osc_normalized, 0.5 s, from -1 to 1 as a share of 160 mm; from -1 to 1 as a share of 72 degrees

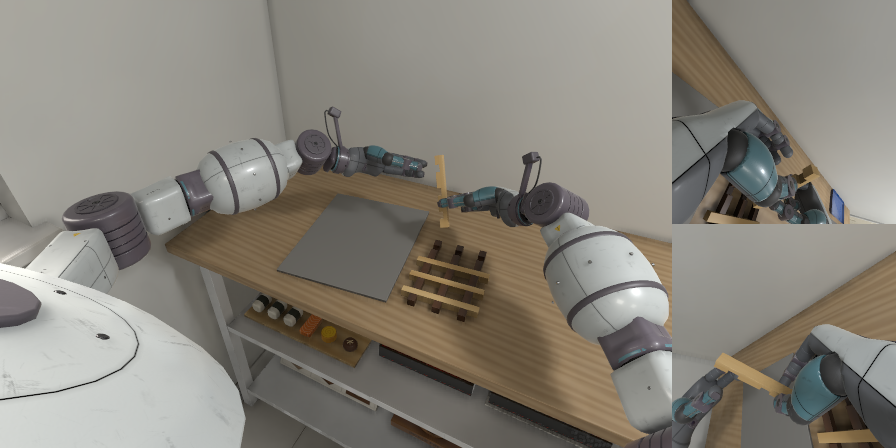R 972 -38 142, -7 96 -26, 88 -6 -48, 2, tips 21 43 153, 24 74 154, 9 56 79. L 1004 51 200, 2 -100 -4, -82 -4 57, 28, tips 21 -33 153, 34 -82 154, 9 -82 154. Base. Camera 129 -189 710, 71 37 -60, 43 -90 -6

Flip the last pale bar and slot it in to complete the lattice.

[-0.051, -0.172, -0.139, -0.384, -0.107, 0.107, 1.00, 0.000, 0.000, 0.000, 0.000, 0.000, 0.000, 0.000, 0.000, 0.000, -0.001, 0.188, 0.081, 0.163, 0.006, 0.002, 0.49, 0.000, 0.000, 0.000, 0.000, 0.000, 0.000, 0.000, 0.000, 0.000, 0.000, 0.000, 0.000]
